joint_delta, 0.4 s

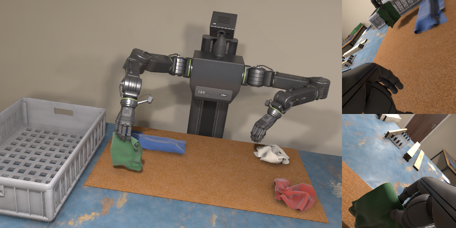R joints 110 37 -120 54 104 -49 13, 709 -325 160, 0 -1 -100, 100 4 0, 0, tips 15 38 103, 18 51 105, 2 45 106, -11 43 102, -24 44 92. L joints 103 74 -103 124 93 -51 -1, 445 211 107, 0 0 -100, -64 77 0, 41, tips 13 -13 105, 18 -65 105, 4 -66 105, -10 -66 102, -23 -68 92. Torso joints 620. Base. Camera 1856 -92 807, -91 -6 -41, -11 99 10

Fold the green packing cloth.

R467567537576513545388500t501521488i499489496m503491496r500501500l500501500 L500500500501500500500501t500500500i500500500m500500501r500500500l500500500
